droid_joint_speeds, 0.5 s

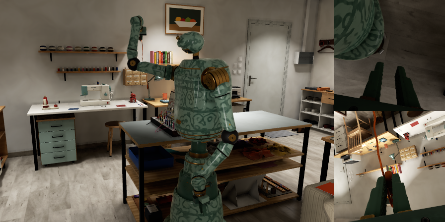R joints 101 27 6 93 -38 -138 42, 207 -590 1550, -35 -82 -45, 92 -39 -1, 10. L joints -13 11 -16 61 27 -61 27, 106 259 554, -19 0 -98, -1 100 0, 20. Torso joints 416. Base. Camera 807 1411 1404, -37 -91 -20, -93 38 1

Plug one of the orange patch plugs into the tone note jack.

[-0.07, 0.02, 0.06, 0.07, -0.01, -0.01, -0.01, 1.00, 0.00, 0.00, 0.00, 0.00, 0.00, 0.00, 0.00, 0.82, 0.000, 0.000, 0.000, 0.000]
